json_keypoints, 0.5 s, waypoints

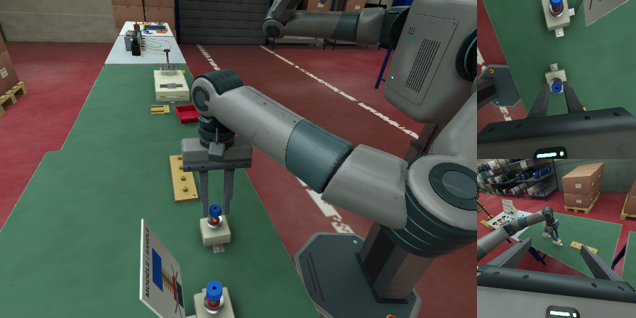R 467 -24 466, 47 71 -53, 66 -68 -33, 128. L 649 317 86, 0 0 -100, 98 19 0, 34. Camera 632 749 496, -5 -84 -54, -100 1 6
{"right": {"points": [410.9, -109.0, 529.6, 418.5, 26.2, 490.5, 515.8, -74.2, 442.1]}, "left": {"points": [649.8, 316.7, 205.7, 676.1, 322.1, 85.7, 622.8, 312.0, 85.8]}}

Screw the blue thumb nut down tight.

{"right": {"points": [410.7, -108.9, 529.6, 418.3, 26.4, 490.5, 515.7, -74.0, 442.2]}, "left": {"points": [649.5, 316.4, 205.5, 672.2, 331.0, 85.5, 626.0, 302.6, 85.6]}}
